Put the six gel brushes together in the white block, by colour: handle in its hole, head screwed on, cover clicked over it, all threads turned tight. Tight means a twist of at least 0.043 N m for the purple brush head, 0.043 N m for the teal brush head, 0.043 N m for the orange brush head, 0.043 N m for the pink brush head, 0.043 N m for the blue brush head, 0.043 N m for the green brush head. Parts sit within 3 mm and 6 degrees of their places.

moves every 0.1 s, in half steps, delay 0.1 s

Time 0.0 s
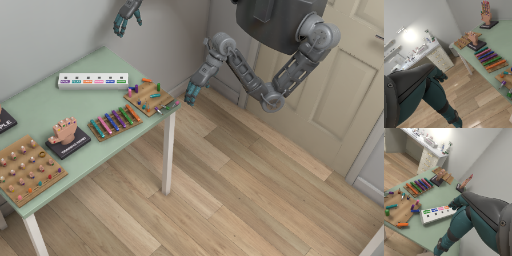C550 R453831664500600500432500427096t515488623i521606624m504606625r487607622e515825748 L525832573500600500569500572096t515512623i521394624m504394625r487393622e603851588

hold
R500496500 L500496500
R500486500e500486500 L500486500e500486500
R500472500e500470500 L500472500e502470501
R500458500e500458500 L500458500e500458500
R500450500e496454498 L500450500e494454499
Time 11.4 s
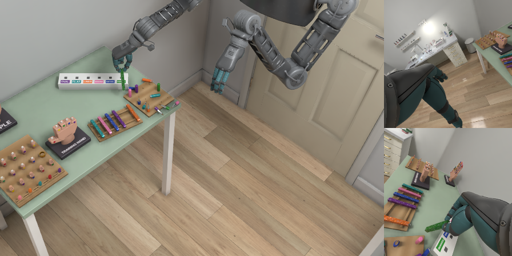C550 R445852624493600501404494471000t515535624i516557625m507544565r490542557e518818709 L544798558500600500553500585096t515512623i521394624m504394625r487393622e617817589

R487504569531522505500
R489506561527520503500
R491506546523516502500
R495510526e490494502
R498514510506504501500
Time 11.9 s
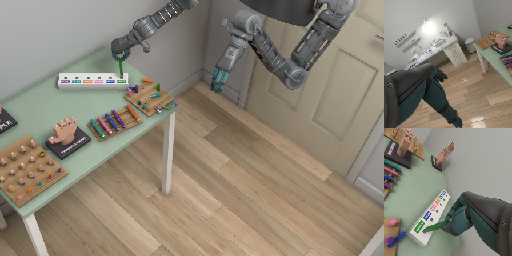C550 R442853640492596526401496487000t515535624i516557625m507544563r490542556e516817710 L544798558500600500553500585096t515512623i521394624m504394625r487393622e617817589

R501512503
R501506498
hold
hold
R501504498498498499500
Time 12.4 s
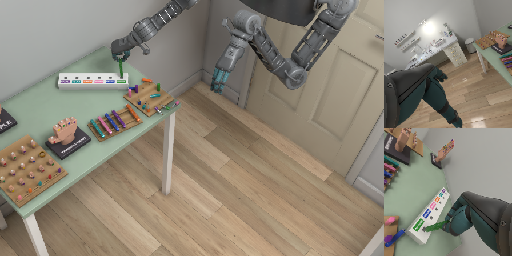C550 R442855640492596527401496488000t515535624i516557625m507544563r490542556e516817710 L544798558500600500553500585096t515512623i521394624m504394625r487393622e617817589

R499506497496498500500
hold
R500502500
hold
hold
R500502500
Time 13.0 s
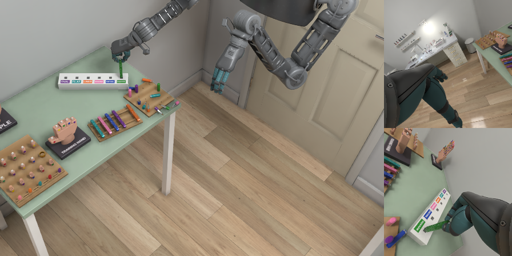C550 R442856640492597525401495487000t515535624i516557625m507544563r490542556e516817711 L544798558500600500553500585096t515512623i521394624m504394625r487393622e617817589

R500506500
R500508500
R502506501
R500506500
R500508500
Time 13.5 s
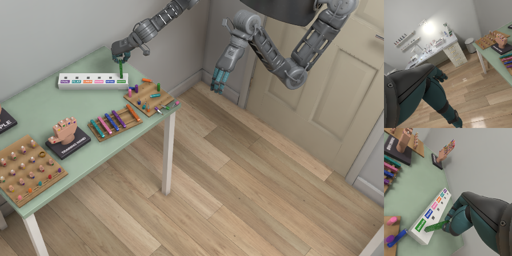C550 R442858640492597525401495487000t515535624i516557625m507544563r490542556e517817711 L544798558500600500553500585096t515512623i521394624m504394625r487393622e617817589

R500510500
R500512500
R500516500
R500518500
R500520500
